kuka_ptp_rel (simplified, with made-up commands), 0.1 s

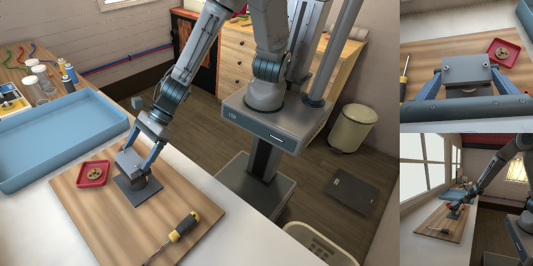R joints -10 28 -27 128 -39 -26 -141, 597 -104 131, 71 -6 -70, -9 -100 0, 93. Torso joints 528. Camera 793 328 616, -54 -50 -67, -68 74 0

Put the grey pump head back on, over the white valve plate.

PTP_REL {A1 -0.06, A2 0.01, A3 -0.09, A4 0.06, A5 0.16, A6 -0.20, A7 -0.15}
GRIP(83.0)
